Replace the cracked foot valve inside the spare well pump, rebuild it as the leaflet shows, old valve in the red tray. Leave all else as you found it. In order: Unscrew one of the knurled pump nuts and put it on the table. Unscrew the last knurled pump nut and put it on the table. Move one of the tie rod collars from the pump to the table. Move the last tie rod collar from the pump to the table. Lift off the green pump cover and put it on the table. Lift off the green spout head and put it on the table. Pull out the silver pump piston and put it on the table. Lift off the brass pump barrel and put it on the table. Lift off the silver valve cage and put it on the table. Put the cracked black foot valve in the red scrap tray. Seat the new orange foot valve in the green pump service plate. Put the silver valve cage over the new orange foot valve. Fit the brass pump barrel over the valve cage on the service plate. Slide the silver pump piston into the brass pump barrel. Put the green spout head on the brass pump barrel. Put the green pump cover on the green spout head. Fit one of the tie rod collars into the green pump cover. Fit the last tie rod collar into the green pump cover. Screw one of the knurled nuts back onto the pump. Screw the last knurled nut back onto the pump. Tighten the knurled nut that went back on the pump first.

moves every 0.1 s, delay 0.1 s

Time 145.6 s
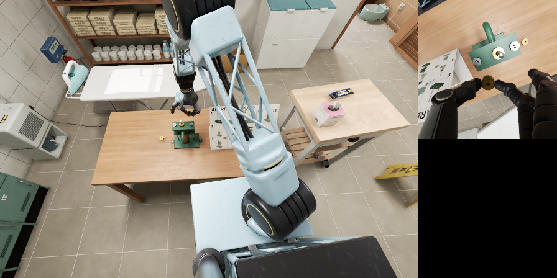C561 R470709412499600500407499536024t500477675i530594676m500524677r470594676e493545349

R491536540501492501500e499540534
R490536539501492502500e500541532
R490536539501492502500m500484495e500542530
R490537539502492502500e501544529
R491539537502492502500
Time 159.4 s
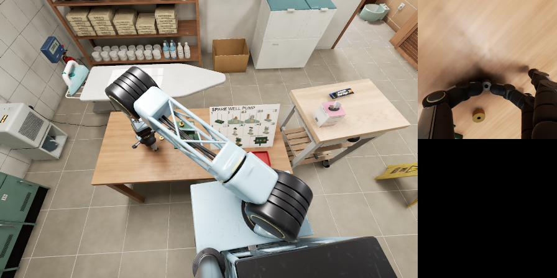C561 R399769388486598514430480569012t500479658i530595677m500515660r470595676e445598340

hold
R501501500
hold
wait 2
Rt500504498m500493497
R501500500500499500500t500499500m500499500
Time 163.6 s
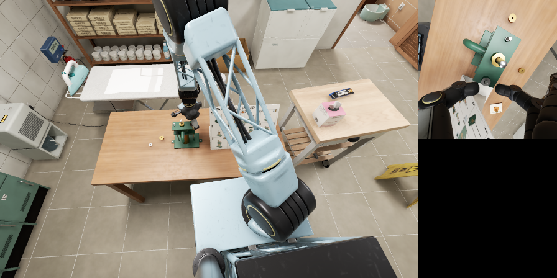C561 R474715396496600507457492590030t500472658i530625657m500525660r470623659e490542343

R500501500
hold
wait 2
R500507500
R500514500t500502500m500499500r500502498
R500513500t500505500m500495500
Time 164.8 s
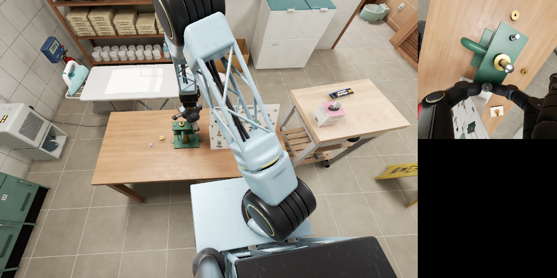C561 R474720396496600507457492590018t500478658i530625657m500519660r470622659e489545346

R500500500t500500499i500499501m500498499
Rt500502498i500495505m500495497r500499500
Rt500505496i500493506m500491494r500496504
Rt500506497i500493506m500490495r500493506
Rt500507497i500492506m500490496r500493505
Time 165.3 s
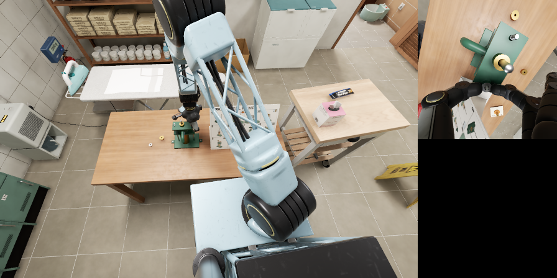C561 R474720396496600507457492590014t500479657i530619662m500516658r470617664e489545347

Ri500492506r500493505
R500498500i500492506r500494504
R500484500i500492505r500493505
R499468501i500492505r500493504
R497462504t500508497i500493504m500489495r500496502
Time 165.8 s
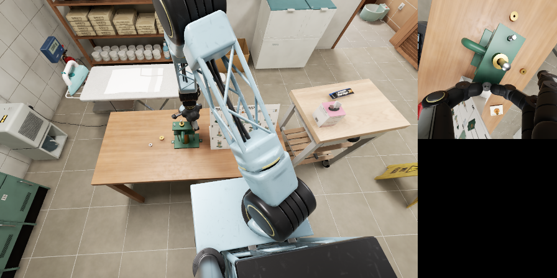C561 R474714396496600507457492590013t500479658i530607671m500515660r470606671e490540342

R493468509500499500500i500493504r500499500
R488485516501494500500r500497502
R484502520501488501500i500496502m500488494r500495503
R480520526502484502500
R476532531502483502500i500497501r500498501
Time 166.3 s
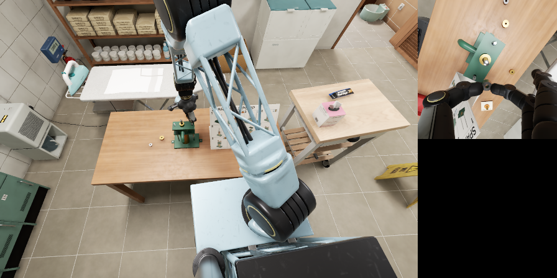C561 R467709405494599508445490583013t500480658i530599675m500516660r470601674e491540343

R474538533502483502500
R473539532503483503500i500497501r500499500
R474539532503483503500
R475539533503483503500
R475541532503483503500i500498501m500488493r500497501
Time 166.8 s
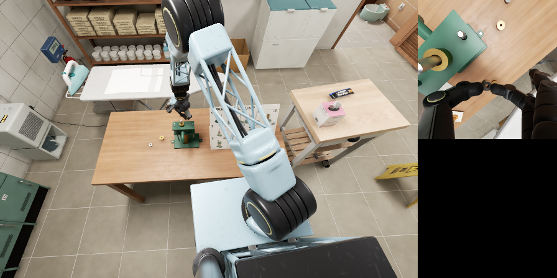C561 R453729422488599508423486562013t500480658i530596676m500516660r470599675e490562361

R476543529503483504500
R480546525502484503500e504551529
R484549521502487503500r500498501e502552525
R487553515502493502500
R491553510
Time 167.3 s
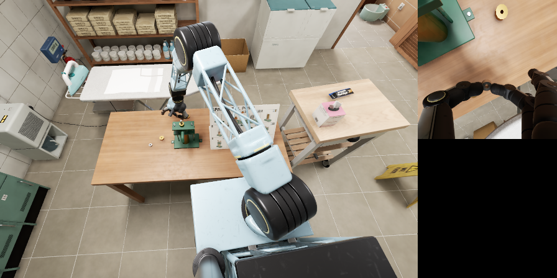C561 R444753434483598507411481541013t500480658i530594677m500516660r470595676e490588374

R496544505501500501500
R499533502
R501521501
R501513500
R500506501
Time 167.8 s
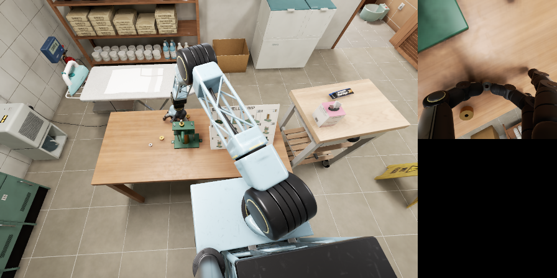C561 R442768435482598508411480541013t500480658i530594677m500516660r470595676e489603378

R500503500
R500501499
R500501499
hold
hold
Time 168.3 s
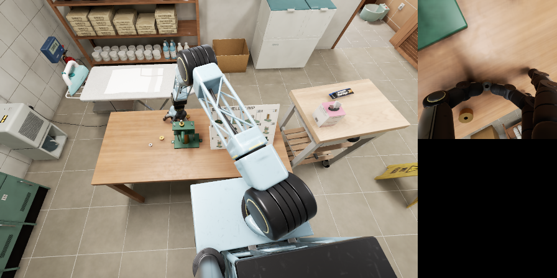C561 R442769435482598508411480541013t500480658i530594677m500516660r470595676e489603378

hold
R500500500500499500500t500503499m500493497
R500499500500498500500t500500501m500499500
Rt500499500m500501500
hold
Rt500498500m500502500
Rt500497500i500506497m500504500r500505497
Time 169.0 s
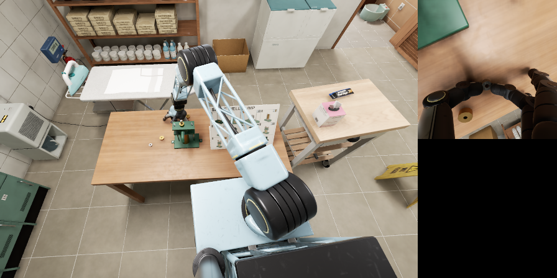C561 R442769435482598508410480540014t500479658i530594677m500517660r470595676e489603378

Rt500495500i500517491m500506500r500517491
Rt500493500i500520488m500508500r500520488
R500497500t500495500i500516490r500516490
R500485500i500515489r500514490
R500473500i500511492r500510492
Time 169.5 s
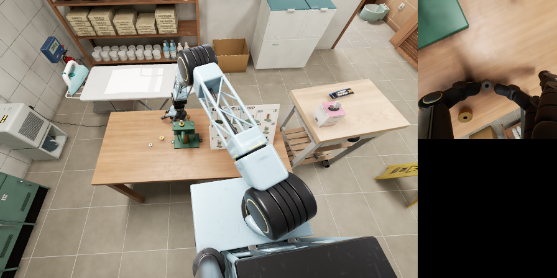C561 R442768435482598508410480540029t500473658i530615665m500525661r470615665e490601378

R500470500i500507494r500507494
R501477499i500503497
R500488500i500502498r500502498
Ri500503497
Ri500505496
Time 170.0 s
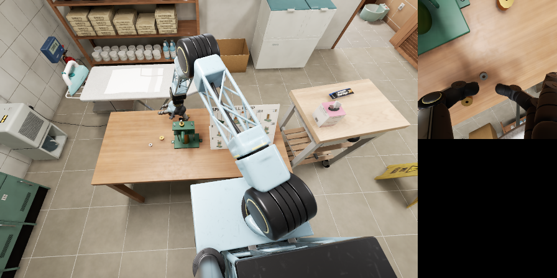C561 R442757435482598508410480539031t500472658i530621660m500526661r470624657e490593376

hold
hold
Rt500492509m500509508
Rt500472519m500530518
Rt500452519i500499500m500545518
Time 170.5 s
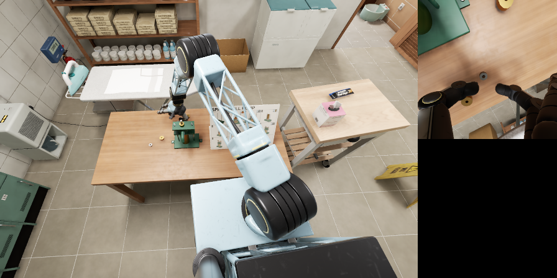C561 R442757435482598508410480539040t500468663i530626656m500531666r470624657e490593376

Rt500448510i500499501m500549509
Rt500464501
Rt500479496m500520497
Rt500491497
Rt500495498
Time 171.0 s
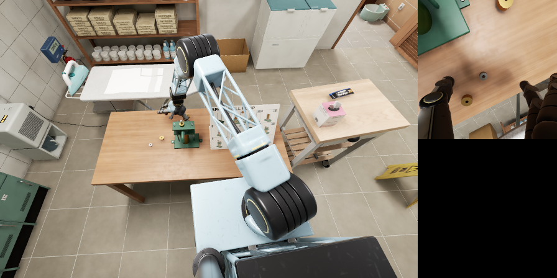C561 R442757435482598508410480539152t500411677i530625657m500587679r470624657e490593376

R500496500t500499499m500499500
R500484500t500504500m500494500
R500471500t500508500m500491500
R501461498t500510500m500490500
R503458497t500510499m500490499
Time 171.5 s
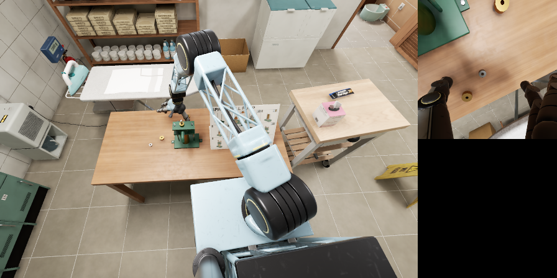C561 R442750435482598508410480539143t500415677i530625657m500582679r470624657e492584374

R504459496500501500500t500509499m500490499
R505462494499502500500t500507499m500490499
R506465490499503499500t500506500m500490500
R508467489498506498500t500507500m500489500
R510469486498510498500t500507500m500489501
